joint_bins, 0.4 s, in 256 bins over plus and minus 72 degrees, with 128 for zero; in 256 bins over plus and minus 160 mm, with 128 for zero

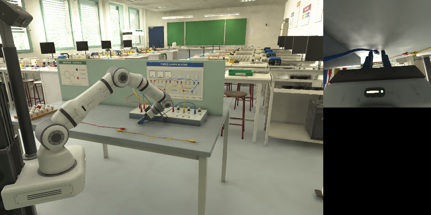R joints -24 54 73 38 89 40, 517 357 15, -67 38 -63, -49 -87 0, 24. Torso joints 432. Base. Camera 260 -1012 525, 27 92 -29, 96 -29 -3

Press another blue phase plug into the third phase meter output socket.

128 128 128 128 127 128 0 128 128 128 128
